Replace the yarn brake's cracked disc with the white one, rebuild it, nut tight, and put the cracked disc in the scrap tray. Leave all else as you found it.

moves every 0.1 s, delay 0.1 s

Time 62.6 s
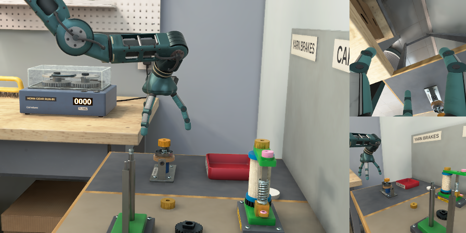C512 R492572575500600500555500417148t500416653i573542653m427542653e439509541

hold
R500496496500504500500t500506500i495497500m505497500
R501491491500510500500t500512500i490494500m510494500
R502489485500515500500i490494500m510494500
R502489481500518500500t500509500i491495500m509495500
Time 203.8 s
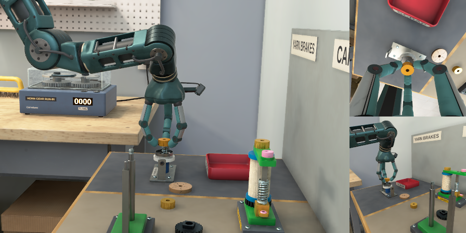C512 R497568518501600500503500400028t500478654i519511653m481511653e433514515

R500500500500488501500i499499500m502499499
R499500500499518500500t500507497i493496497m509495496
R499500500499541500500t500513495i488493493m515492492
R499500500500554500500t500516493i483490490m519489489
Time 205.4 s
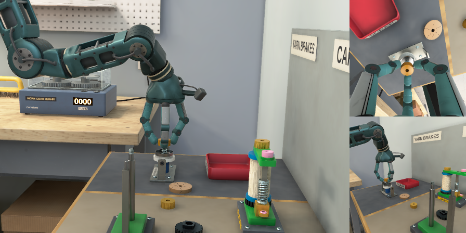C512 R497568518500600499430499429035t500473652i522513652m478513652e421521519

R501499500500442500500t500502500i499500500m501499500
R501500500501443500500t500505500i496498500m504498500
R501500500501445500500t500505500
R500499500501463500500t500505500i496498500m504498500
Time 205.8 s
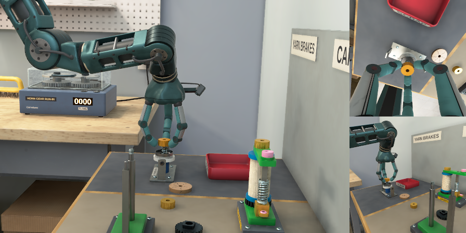C512 R497568518500600500503500400029t500477653i520511652m480511652e433514515

R500499500500488500500t500500499i496498500m504498500
R500500500500518500500t500501500i499500500m501500500
R499500500499542500500t500506498i494497497m506496497
R499500500500554500500t500511496i489494494m512493494
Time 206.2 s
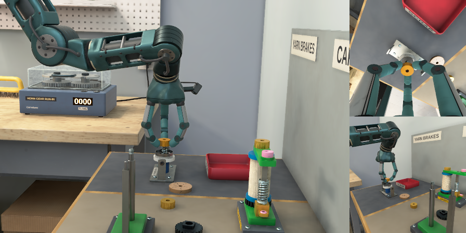C512 R498568518500600500489500401027t500477653i518510652m481511653e431515516

R499500500500557500500t500514494i485491492m516491491
R500500500500557500500t500514494i485491492
R500500500500557500500t500511496i488493494m512493494
R499500500500558499500t500504499i496497498m505497498
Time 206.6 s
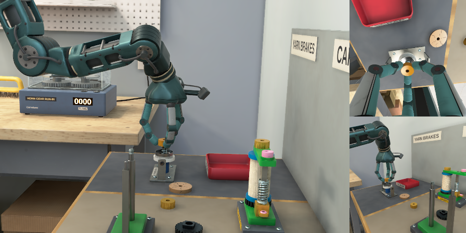C512 R497568518499600500421499439024t500479652i517510652m482510652e420521519

R500500500499555499500t500499500i501500500m499500500
R500500500499537499500t500498500i501501500m499501500
R500500500500514500500t500498500i502501500m498501500
R500500500500484500500t500498500i502501500m498501500
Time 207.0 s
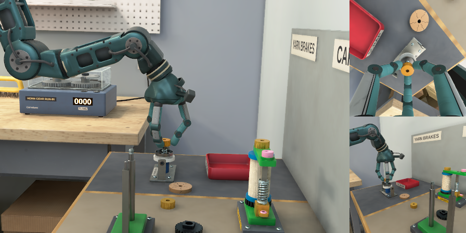C512 R497568518500600500401500487029t500476653i519511652m480511652e415523523

R500500500500459501500t500498500i502501500m498501500
R500500499500445500500i502501500m498501500
R501500500501442500500i502501500
R501500500501442500500m499501500
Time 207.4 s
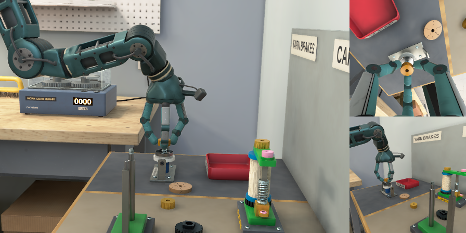C512 R497568518500600500430499428033t500475653i521512652m479512652e421520519

R501499500500442500500t500503499i499499500m502499500
R501500500500443500500t500506499i497498500m504498500
R501500500501445500500t500505500
R500499500501464500500t500499500i496498500m504498500
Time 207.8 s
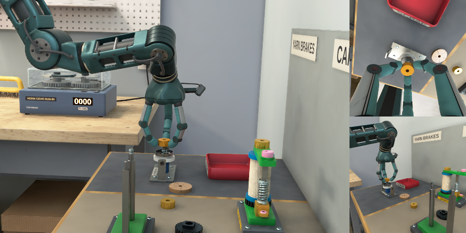C512 R498568518500600500503500400028t500478652i519511652m481511653e434514515

R499499500500488500500t500498500i496498500m501500500
R499500500500518500500t500501499i501500500
R500500500500541500500t500507498i494497497m507496497
R499500500500554500500t500512496i488493494m513492493
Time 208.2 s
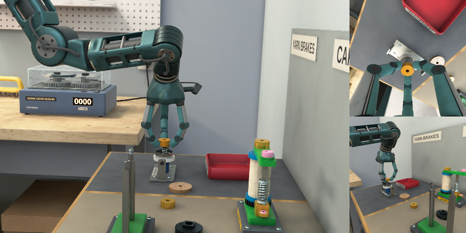C512 R498568518500600500489500401027t500478652i519511652m481511653e431515516

R499500500500557500500t500515494i484491491m517490491
R500500500500557500500
R500500500500557500500t500511496i488493494m513493494
R500500500499557500500t500504498i496497498m505497498
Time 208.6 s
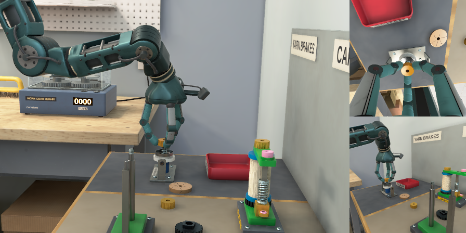C512 R497568518499600500421500439024t500479652i517510652m483510652e420521519

R500499500499555499500t500499500i501500500m499500500
R500499500500537499500t500498500i502501500m499501500
Rt500498500i502501500m499501500
R500500500500503500500t500498500i502501500m498501500
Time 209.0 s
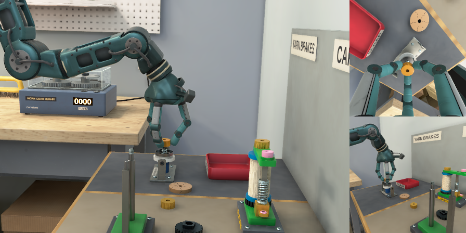C512 R497568518500600500401500487029t500477652i519511652m480511653e415523523

Rt500498500i502501500m498501499
hold
hold
Ri501501500m499501500
Rt500499500
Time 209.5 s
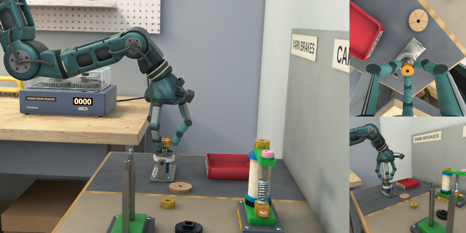C512 R497568518500600500401500488033t500475652i521512652m479512652e415523523

hold
hold
R499501500500478500500
R499501500500456501500
R500500499500444500500
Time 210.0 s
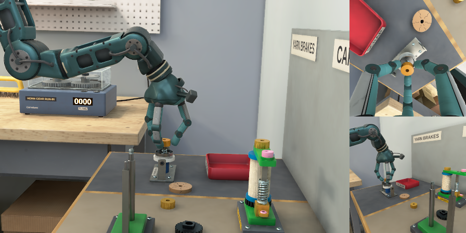C512 R497569518499600500409499460035t500474652i522513652m478513652e417522521

R501499499500443500500
R501500500500442499500
R501499500501442500500t500503500i499499500m501499500
R501500500501442500500t500505500i497498500m503498500
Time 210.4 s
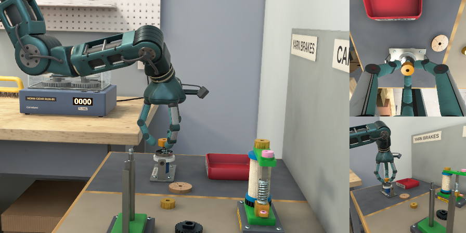C512 R497569518500600499467500406034t500474652i522513652m478513652e427518517

R501499500500447500500
R500500501500466500500t500505500i497498500m503498500
R500499500500491501500t500500499i496498501m503498501
R500500500500521500500t500499500i501500501m503498501
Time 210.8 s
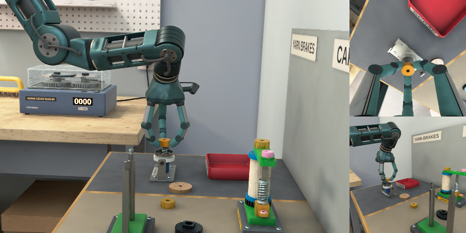C512 R497568518500600500515500401028t500478653i519511653m481511652e435513515

R499500499500543500500t500504498i496498498m503498498
R499500500500554500500t500510497i491495495m509495495
R500500500500557500500t500515494i484491491m514492491
R500500500500557500500t500515494m514492492
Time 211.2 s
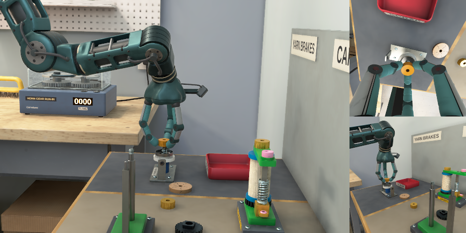C512 R497568518499600500449499414025t500479652i518511652m483510652e425519517

R500500500499557499500t500510496i488493494m510494495
R499500500499557499500t500503499i496498499m503498499
R499499500500553499500t500499500i501501500m499500500
R500500500500535499500t500498500i502501500m499501500
